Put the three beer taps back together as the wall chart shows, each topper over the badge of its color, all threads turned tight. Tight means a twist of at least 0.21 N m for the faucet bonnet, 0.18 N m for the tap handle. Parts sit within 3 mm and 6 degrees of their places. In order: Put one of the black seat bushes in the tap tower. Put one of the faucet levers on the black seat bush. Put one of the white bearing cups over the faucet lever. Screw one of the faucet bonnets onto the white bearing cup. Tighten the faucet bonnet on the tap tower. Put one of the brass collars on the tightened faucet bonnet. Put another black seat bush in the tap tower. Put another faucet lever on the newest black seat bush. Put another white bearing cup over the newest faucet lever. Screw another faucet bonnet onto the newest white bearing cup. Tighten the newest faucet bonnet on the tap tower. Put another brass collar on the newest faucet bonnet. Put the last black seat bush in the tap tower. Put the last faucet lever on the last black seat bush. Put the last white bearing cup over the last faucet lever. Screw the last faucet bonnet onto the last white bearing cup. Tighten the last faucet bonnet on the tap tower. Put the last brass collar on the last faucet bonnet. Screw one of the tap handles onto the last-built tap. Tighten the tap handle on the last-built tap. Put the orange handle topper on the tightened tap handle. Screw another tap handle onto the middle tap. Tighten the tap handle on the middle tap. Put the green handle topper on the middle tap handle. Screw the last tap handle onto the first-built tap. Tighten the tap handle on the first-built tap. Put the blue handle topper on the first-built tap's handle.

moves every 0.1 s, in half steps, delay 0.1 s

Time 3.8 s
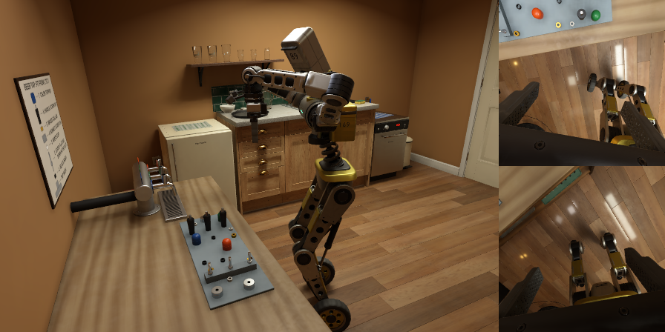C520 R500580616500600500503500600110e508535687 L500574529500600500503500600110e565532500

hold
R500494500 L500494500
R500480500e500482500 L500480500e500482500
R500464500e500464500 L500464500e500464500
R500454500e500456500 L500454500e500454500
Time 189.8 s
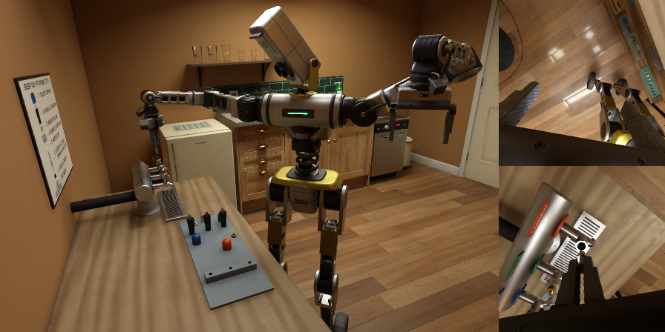C520 R385596601500600500537500593007e450551630 L602560445500600500409500541110e653517494

R499510497
R498522499
R500532500
R500538500
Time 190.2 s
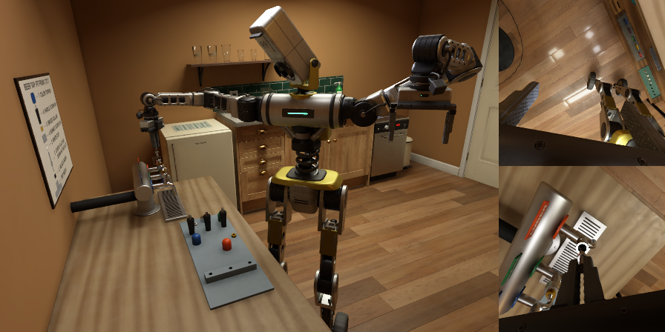C520 R385601601500600500537500593007e450551630 L602560445500600500409500541110e653517494

R500540500
R500536500
R500530500e501512503
R500522500
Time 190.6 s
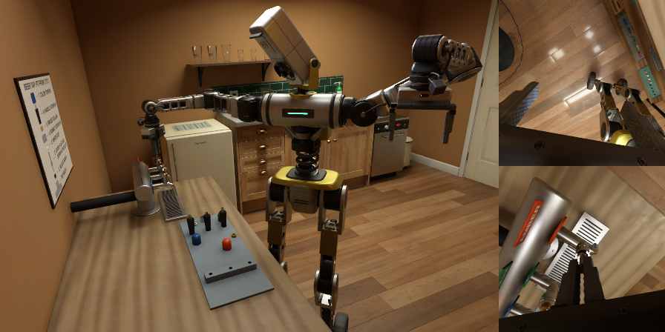C520 R385609601500600500537500593007e450553630 L602559445500600500409500541110e653517494

hold
R500502500
hold
hold
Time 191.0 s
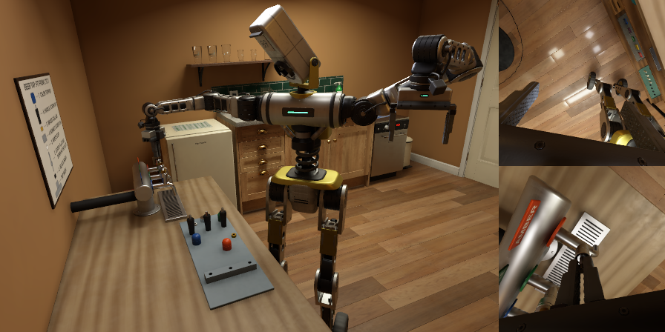C520 R385610601500600500537500593007e450553630 L602560445500600500409500541110e654517494

R500500500500500500511
hold
hold
hold
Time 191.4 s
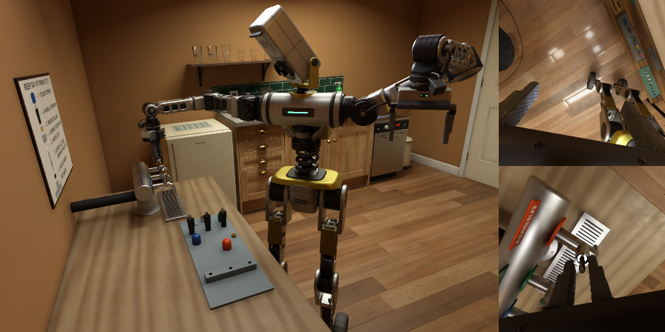C520 R385610601500600500537500593018e450553630 L602560445500600500409500541110e654517494

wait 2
R500484500500494500500
R505468498500488500500
R532462482500484500500
R563466464500484500503
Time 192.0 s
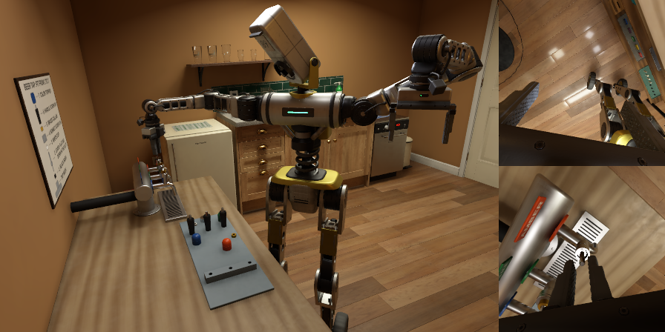C520 R387604599500600500530500596018e452552631 L602560445500600500409500541110e654517494

R587486445500486500500e540506525
R599510430500486500500e537508522
R600528422501486498500e521504512
R597538417499486497504e507508505
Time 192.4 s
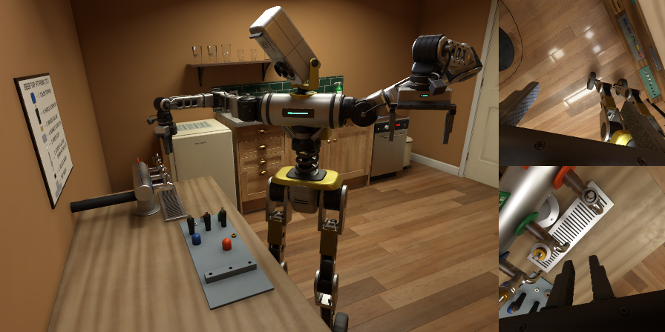C520 R408605585499600501519499598021e459552635 L602559445500600500409500541110e653517494

R590548412498486499500e489508494
R581554409498486499500e468504482
R574560406499486497500e446502467
R563564404499486497500e426504451
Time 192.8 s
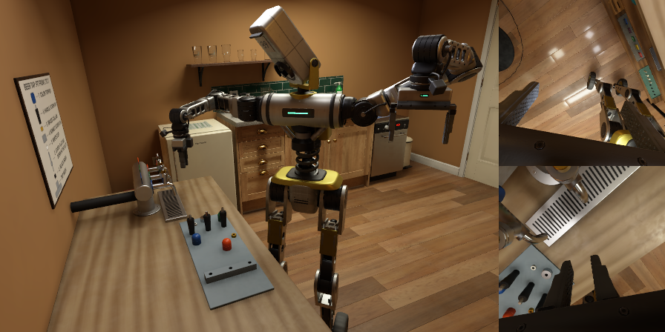C520 R426617565500600500508500600025e453553632 L602560445500600500409500541110e653517494

R553570402500486500500e413506431
R543574401500486500503
R531580400498486499500
R517582402498486499500
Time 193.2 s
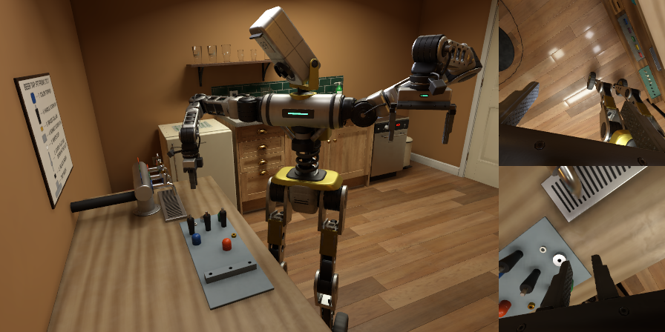C520 R436633543500600500497500600028e433555611 L602560445500600500409500541110e653517494

R506580410498486499500
R495570421498486499500
R491550445499486502500
R490532469499488502500e487504450
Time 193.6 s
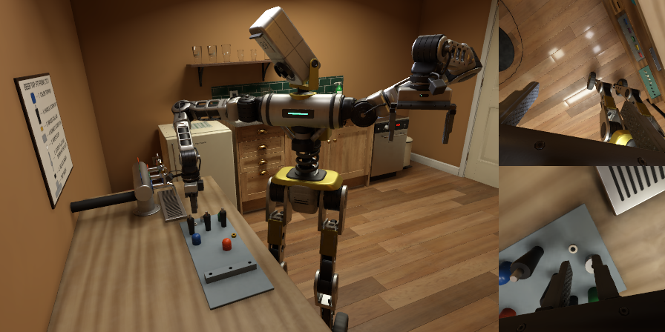C520 R437647528500600500488500599028e424558592 L602560445500600500409500541110e653517494

R493514485498492499500
hold
hold
hold
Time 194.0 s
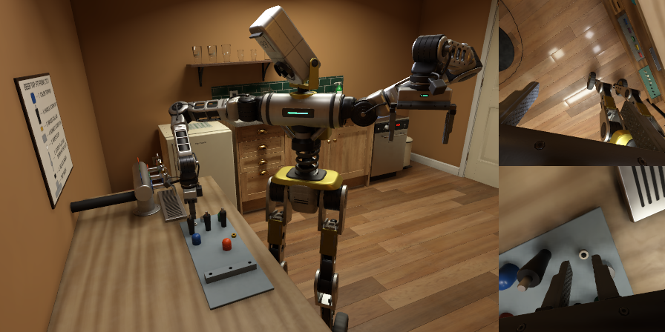C520 R436650525500600500483500599028e422558585 L602560445500600500409500541110e653517494

hold
R501520503
R501538503
R501542503
R501536503
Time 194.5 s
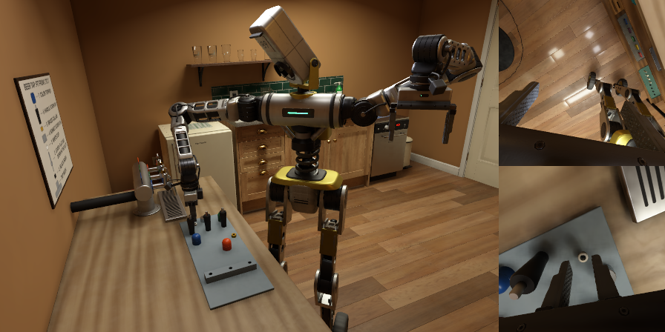C520 R436654525500600500483500599028e422559584 L602560445500600500409500541110e653517494

R499522502
hold
hold
hold
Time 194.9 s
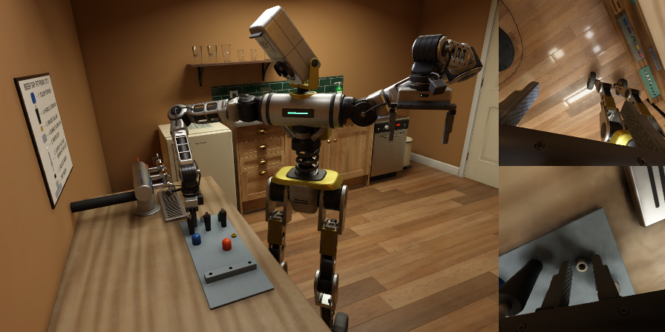C520 R436659525500600500483500599028e421561581 L602560445500600500409500541110e653517494

hold
R500500500500500500483
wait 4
R500500500500500500495
hold
hold
R500486500500506500500
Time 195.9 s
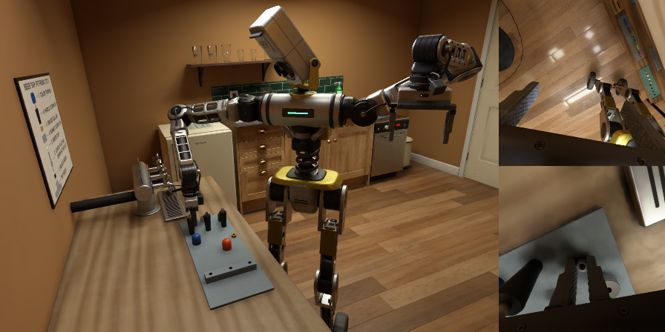C520 R436659525500600500483500599014e421561581 L602560445500600500409500541110e653517494

R502466501500510500500
R500438506500512500500
R497414514500514500500
R492398527500514500500
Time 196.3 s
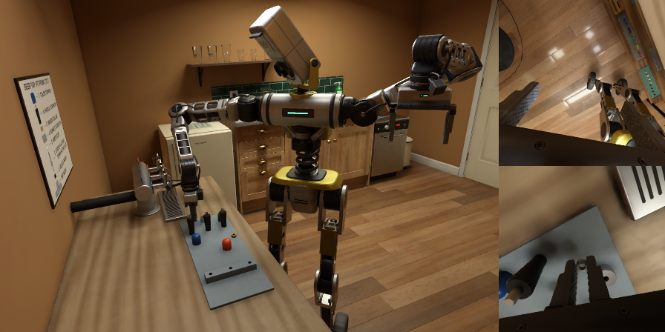C520 R436649526500600500491500600014e423558590 L602560445500600500409500541110e653517494

R489390541502512501500
R483394558502512501500
R476402570501514498500
R467414582501514498500e563510594
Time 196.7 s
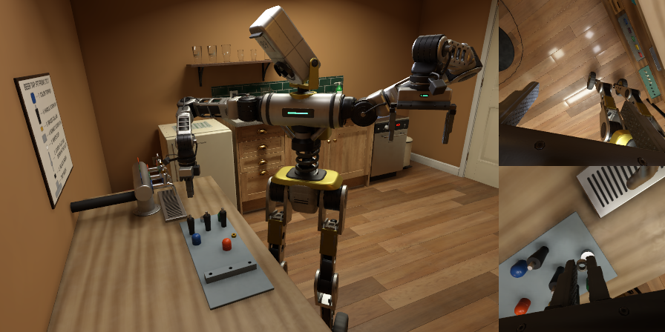C520 R432626536499600499501501600014e432555610 L602560445500600500409500541110e653517494

R460426590502512501500
R454436596502512501500
R448444600503512499500
R441452600503514499500e555508546
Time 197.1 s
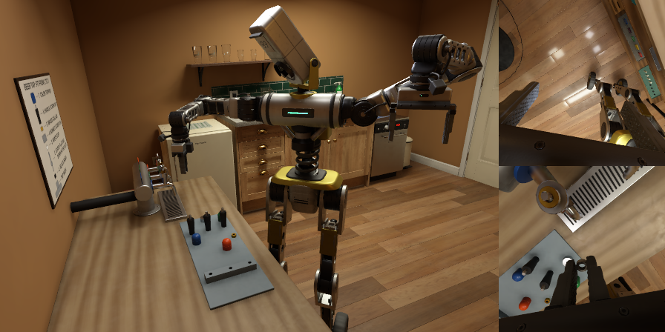C520 R423610556500600499511501599014e447557627 L602560445500600500409500541110e653517494

R435460600500514500500e546510532
R430466598500512500500e537498527
R426470594502512501500e522474517
R421472592502514501500
